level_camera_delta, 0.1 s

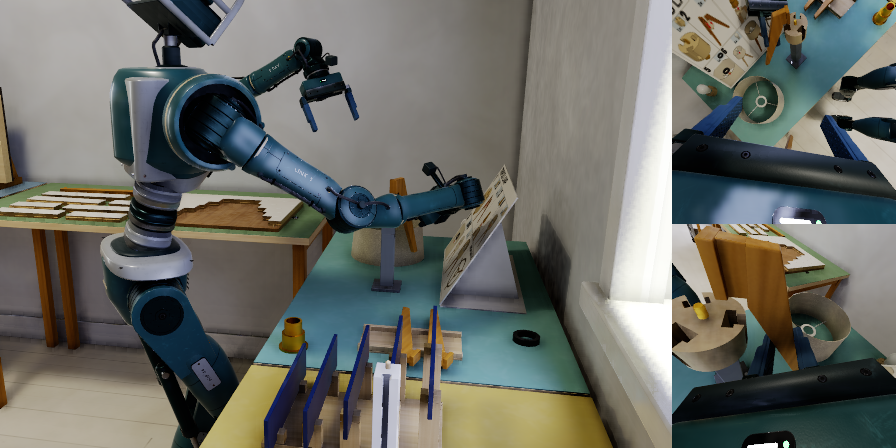R 180 379 1476, -57 41 71, 59 -41 70, 27. L -1 168 1630, 35 87 -34, -90 22 -37, 110. Base. Camera 553, 0 27 96, 100 -1 0

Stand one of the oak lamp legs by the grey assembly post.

R500506500500500500474 L500500500 B500500500
